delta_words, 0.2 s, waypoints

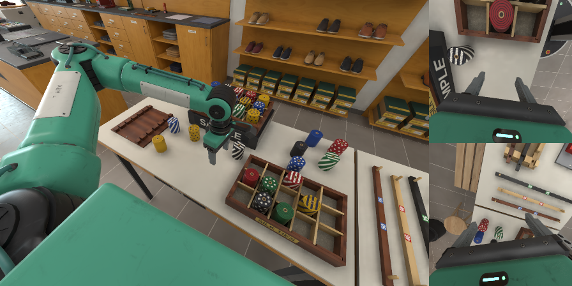R 661 300 321, -1 100 0, -4 0 -100, 110. L 16 436 345, 0 100 0, -58 0 -82, 70. Base. Camera 562, 0 74 67, 100 0 0

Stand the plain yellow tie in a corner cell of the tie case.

R right 0 tipaway 0 L left 59 away 29 cw 1 B500500500
